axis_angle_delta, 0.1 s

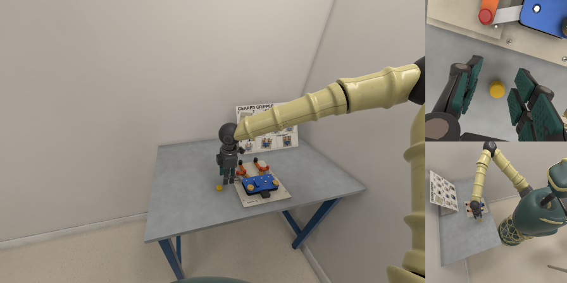R 594 -46 69, 1 0 -100, -97 -26 0, 46. Base. Camera 139 3 577, 82 3 -57, 4 -100 0

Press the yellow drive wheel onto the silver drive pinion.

position: -1.6 2.5 -1.2; rotation: 0.95 0.31 -0.07 0.3
base: 0.0 0.0 0.0
